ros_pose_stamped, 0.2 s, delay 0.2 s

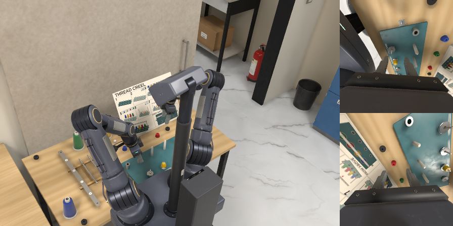R 471 -341 150, 4 13 -99, -93 36 1, 55. L 305 -46 154, -8 -30 -95, 96 -27 0, 44. Base. Camera -657 625 1436, 57 -51 -64, -62 -78 7
right_pose: {position: {x: 0.4705, y: -0.3409, z: 0.1502}, orientation: {x: -0.565, y: 0.822, z: 0.043, w: 0.056}}
right_gripper: {position: 0.0553}
left_pose: {position: {x: 0.3055, y: -0.0459, z: 0.1543}, orientation: {x: 0.788, y: 0.595, z: -0.126, w: 0.096}}
left_gripper: {position: 0.0442}
base: {forward: 0.0000, left: 0.0000, turn_left: 0.000}

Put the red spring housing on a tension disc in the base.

right_pose: {position: {x: 0.4955, y: -0.3177, z: 0.0952}, orientation: {x: -0.666, y: 0.738, z: 0.071, w: 0.080}}
left_pose: {position: {x: 0.3288, y: 0.0554, z: 0.1740}, orientation: {x: 0.693, y: 0.713, z: -0.078, w: 0.081}}
